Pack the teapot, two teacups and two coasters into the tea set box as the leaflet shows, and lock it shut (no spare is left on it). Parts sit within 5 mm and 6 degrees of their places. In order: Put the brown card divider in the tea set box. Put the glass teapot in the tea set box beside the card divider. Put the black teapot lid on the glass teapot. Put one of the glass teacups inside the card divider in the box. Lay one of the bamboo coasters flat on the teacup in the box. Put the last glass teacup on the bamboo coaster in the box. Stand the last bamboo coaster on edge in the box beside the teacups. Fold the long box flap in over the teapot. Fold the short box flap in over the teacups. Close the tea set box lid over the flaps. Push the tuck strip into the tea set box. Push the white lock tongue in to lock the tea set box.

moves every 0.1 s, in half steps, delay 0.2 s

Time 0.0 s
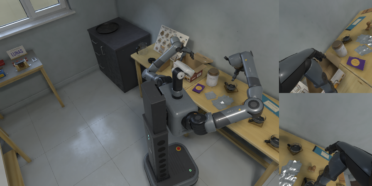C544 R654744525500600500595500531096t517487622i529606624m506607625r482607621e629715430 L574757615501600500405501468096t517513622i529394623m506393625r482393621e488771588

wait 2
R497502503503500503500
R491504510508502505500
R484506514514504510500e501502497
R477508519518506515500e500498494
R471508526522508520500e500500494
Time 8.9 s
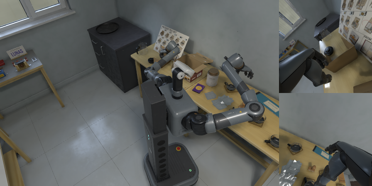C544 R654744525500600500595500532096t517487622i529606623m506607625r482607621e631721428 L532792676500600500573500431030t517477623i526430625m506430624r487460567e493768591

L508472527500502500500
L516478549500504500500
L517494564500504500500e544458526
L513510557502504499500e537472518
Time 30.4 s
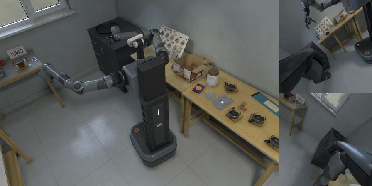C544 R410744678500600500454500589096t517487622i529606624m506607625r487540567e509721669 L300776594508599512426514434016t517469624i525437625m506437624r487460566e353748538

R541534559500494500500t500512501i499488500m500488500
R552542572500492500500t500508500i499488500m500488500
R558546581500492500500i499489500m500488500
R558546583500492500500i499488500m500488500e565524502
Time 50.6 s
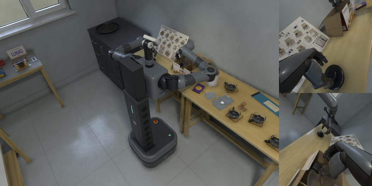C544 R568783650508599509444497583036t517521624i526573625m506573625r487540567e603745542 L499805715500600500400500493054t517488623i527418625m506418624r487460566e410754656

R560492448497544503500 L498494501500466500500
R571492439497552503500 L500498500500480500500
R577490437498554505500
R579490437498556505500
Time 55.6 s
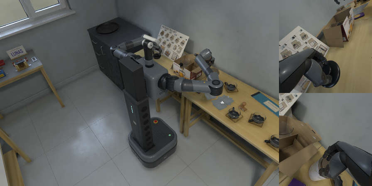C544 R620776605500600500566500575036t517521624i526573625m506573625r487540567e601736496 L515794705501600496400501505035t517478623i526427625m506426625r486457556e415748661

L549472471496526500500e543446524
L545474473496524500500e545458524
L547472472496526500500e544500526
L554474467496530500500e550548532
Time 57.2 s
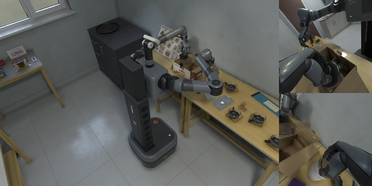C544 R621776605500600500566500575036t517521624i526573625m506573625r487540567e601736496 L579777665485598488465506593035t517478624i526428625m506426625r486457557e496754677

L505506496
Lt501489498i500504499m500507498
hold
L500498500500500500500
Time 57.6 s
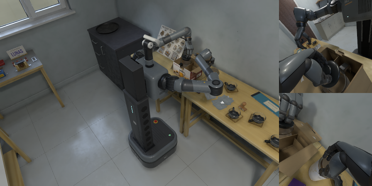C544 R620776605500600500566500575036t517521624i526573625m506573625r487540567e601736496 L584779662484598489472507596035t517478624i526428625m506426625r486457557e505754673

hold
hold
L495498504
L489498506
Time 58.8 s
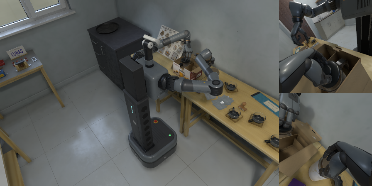C544 R620776605500600500566500575036t517521624i526573625m506573625r487540567e601736496 L582787663484598489472507596035t517478624i526428625m506426625r486457557e503758673

L499506498508500488500
L493506494513500482500e461508516
L489508493514500480500e454508519
L489508493512500481500
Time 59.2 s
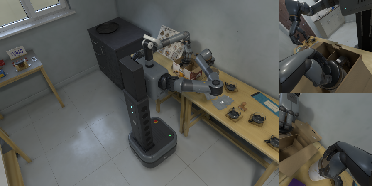C544 R621776605500600500566500575036t517521624i526573625m506573625r487540567e601736496 L583789663490599493473504596035t517478624i526428625m506426625r486457557e501759674

L493506494507500489500
hold
hold
hold
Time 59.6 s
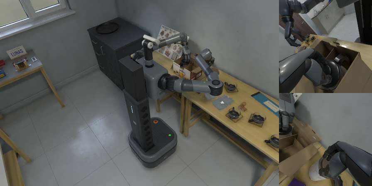C544 R620776605500600500566500575036t517521624i526573625m506573625r487540567e601736496 L581791662501600501472499596035t517478624i526428625m506426625r486457557e493761677

L500502500
L498506501
L497506497
L493502494t501491499i500503500m500505499
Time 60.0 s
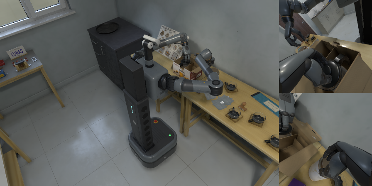C544 R620776605500600500566500575036t517521624i526573625m506573625r487540567e601736496 L582791662500600500472500596035t517478624i526428625m506426625r486457557e493761677

L493502494t500497500i500501500m500502500
Lt500501500i500499500m500499500
L500504500500500500500i500498500m500498500
L500504500t500501500i500497500m500497500
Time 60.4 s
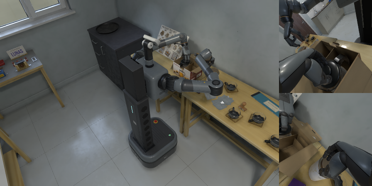C544 R620776605500600500566500575036t517521624i526573625m506573625r487540567e601736496 L581791661501600501472500596036t516479624i526428625m506426625r486457557e492761677

Lt501502500i500497500m500497500
Lt501506500i501493500m500494500r500501502
Lt501509499i501490500m500491500r500501505
Li501489500m500493500r500501505
Li500495500r500501505
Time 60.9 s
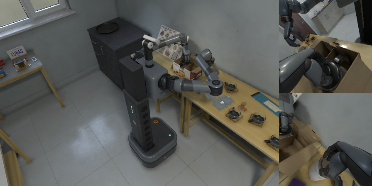C544 R620776605500600500566500575036t517521624i526573625m506573625r487540567e601736496 L581791661501600501472500596041t516482624i526425625m506423625r486457557e492762677

Lt500501500i500501500r500501505
Lt500499500r500501504
L500498500r500501503
L500488500
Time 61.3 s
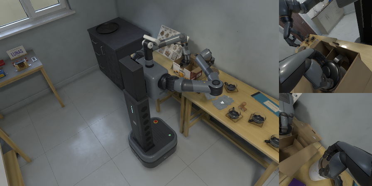C544 R620776605500600500566500575036t517521624i526573625m506573625r487540567e601736496 L581792661501600500472500596058t517490623i527415625m506416624r487459563e492762677

L500476500m500500501
L500460500m500502500
L500450500
L500454500
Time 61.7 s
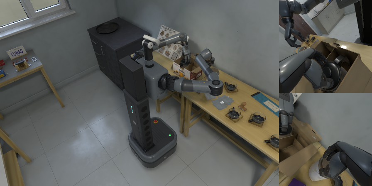C544 R620776605500600500566500575036t517521624i526573625m506573625r487540567e601736496 L581789661501600500472500596056t517489623i527418625m506415625r487460566e492761677

L500466500m500501500
L500482500
L500494500
hold
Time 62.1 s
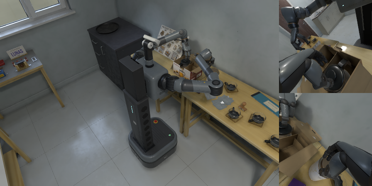C544 R620776605500600500566500575036t517521624i526573625m506573625r487540567e601736496 L581781661501600501473500596055t517489623i527418625m506417625r487460566e493757678

hold
L494502496500496500500t500497501i500503500m500503500
L488504492500490500500t500494501i500505500m500505500
L478508487500484500500t500495500m500505500
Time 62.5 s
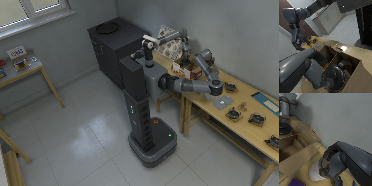C544 R620776605500600500566500575036t517521624i526573625m506573625r487540567e601736496 L581779661501600500472500596055t517489623i527418625m506418625r487460566e494757678

L469512480500478500500t500496500i500504500m500504500
L462514473500472500500t500493499i500504500m500504499
L460516472498470501500t500499500i500502500m500501500e432504512
L462522473498474501500t500494499i500503499m500503499e437504508
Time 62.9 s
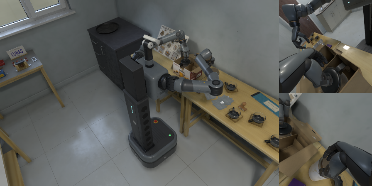C544 R620776605500600500566500575036t517521624i526573625m506573625r487540567e601736496 L575781658500600501459499591044t517483624i526423625m506423625r487460566e486759679

L471526479498480501500t500502500i500499500m500499500
L482532487500486500500
L494534496
L497536499
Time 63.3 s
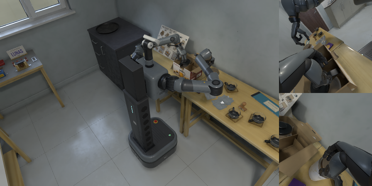C544 R620776605500600500566500575036t517521624i526573625m506573625r487540567e601736496 L568786653500600500443500582038t517480623i526425624m506425624r487460566e473760681

L499536498
L499534498
L500526500
L500514500
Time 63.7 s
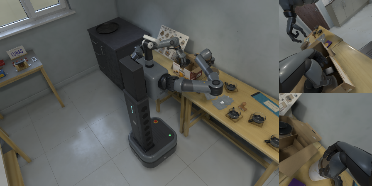C544 R620776605500600500566500575036t517521624i526573625m506573625r487540567e601736496 L568794652500600501442499582042t517482623i526424625m506424624r487460566e470763680

L500504500
hold
Lt500498500i500503500m500502500
Lt500495500i500505500m500504500
hold
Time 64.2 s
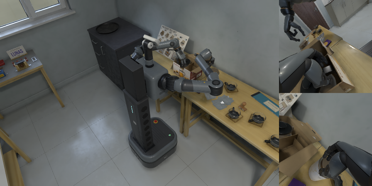C544 R620776605500600500566500575036t517521624i526573625m506573625r487540567e601736496 L568797652500600501442499582041t517482623i526424625m506424624r487460566e470765680

Li500505500m500504500
Lt500497500i500505500m500504500
Lt500497500i500505500m500504500
Lt500497500i500505500m500504500
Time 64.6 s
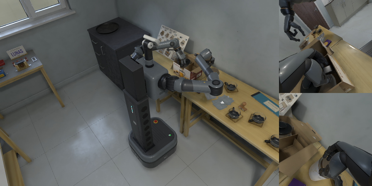C544 R620776605500600500566500575036t517521624i526573625m506573625r487540567e601736496 L568797652500600501442499582032t517477623i526430625m506429624r487460566e470765680

Lt500497500i500505500m500504500
Lt500497500i500505500m500504500
Lt500496500i500505500m500504500
Li500500499m500504500
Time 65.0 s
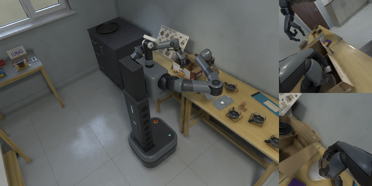C544 R620776605500600500566500575036t517521624i526573625m506573625r487540567e601736496 L568797652500600501442499582024t517475623i525435625m506433624r487460566e470765680

Lt500501500i500499499m500504500
Lt501487497i499508498m500505498r500500499
Lt502474491i499515496m500511495r500500497
Lt504463484i498520493m500516492
Lr500500497
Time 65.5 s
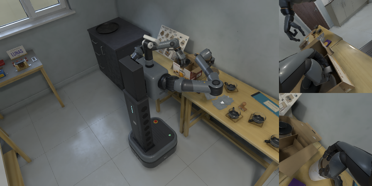C544 R620776605500600500566500575036t517521624i526573625m506573625r487540567e601736496 L568797652500600501442499582020t517473624i525437624m506437625r487460566e470765680

Li498520492m500516492r500500497
hold
Lr500500497
hold
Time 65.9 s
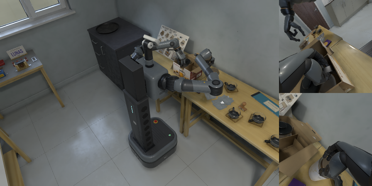C544 R620776605500600500566500575036t517521624i526573625m506573625r487540567e601736496 L568797652500600501442499582017t516471623i525438625m506437624r487460562e470765680

Lr500499497
hold
L499498498500498500500
L499496496t505465485r500499498
L500496496500496500500
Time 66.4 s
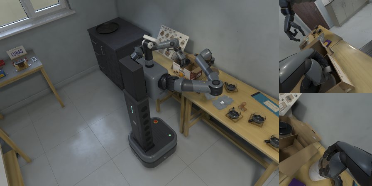C544 R620776605500600500566500575036t517521624i526573625m506573625r487540567e601736496 L568797652500600500442499581017t516471623i525438625m506437624r487459559e470765680

L500496494
L498500494500498500500
L499502496500498500500
hold
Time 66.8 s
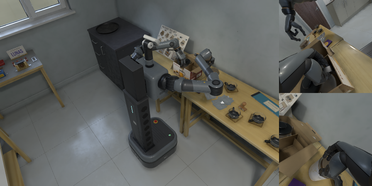C544 R620776605500600500566500575036t517521624i526573625m506573625r487540567e601736496 L568796651500600500440500580017t516471623i525438625m506437624r487458556e469765680

hold
Lt504473490i499516495m500513495r500499500
Lt501490498i500505499m500504499r500499500
Lt500501500i500499500m500499500r500501500
Lt500501500r500501500
Lt500501500i500498500m500498500
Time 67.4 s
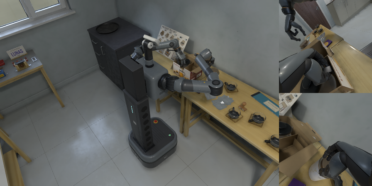C544 R620776605500600500566500575036t517521624i526573625m506573625r487540567e601736496 L568796651500600500439500580018t516472624i525438625m506437625r486457556e469765680

Lt500501500i500498500m500498500
Lt500505500i501494500m500494500r500500502
Lt500508500i501491500m500492500r500501505
Lt500506500m500494500r500502506
L500500500t500502500r500502506
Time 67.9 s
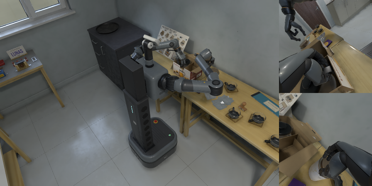C544 R620776605500600500566500575036t517521624i526573625m506573625r487540567e601736496 L568797651500600500439500580025t516475624i525434625m506433624r487458557e469765680

Li500499500r500500505
Lr500500504
hold
hold
